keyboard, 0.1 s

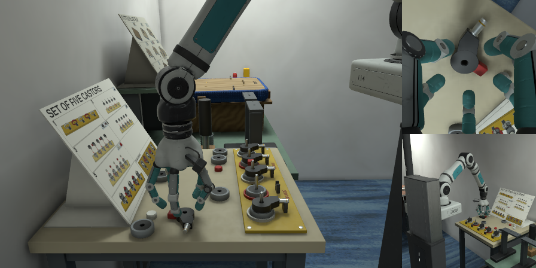R -54 350 616, 0 100 0, -89 0 46, 66, tips 0 -41 146, 39 -12 147, 24 33 146, -24 33 146, -39 -12 146. Base. Camera 399, -1 31 95, 100 4 0

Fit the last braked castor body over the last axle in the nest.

> f8 x7 thumb 0 4 0 index -3 1 0 middle -3 -2 0 ring 2 -2 0 little 5 1 0
